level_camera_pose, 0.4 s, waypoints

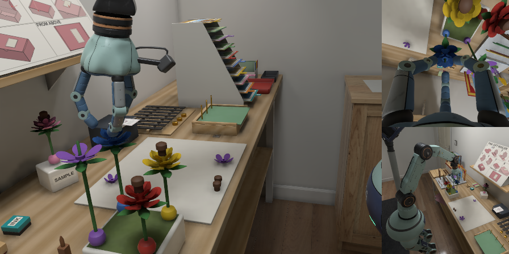R -157 193 555, -21 98 2, -50 -8 -86, 35, tips 0 -26 146, 22 13 147, -21 12 146. Base. Camera 1236, -3 36 93, 100 7 0
R461548389479598502450492414035t500500500i500500500m500500500 B500500500

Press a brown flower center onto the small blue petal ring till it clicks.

R461548389479598502450492414039t500499500i501500500m498502500
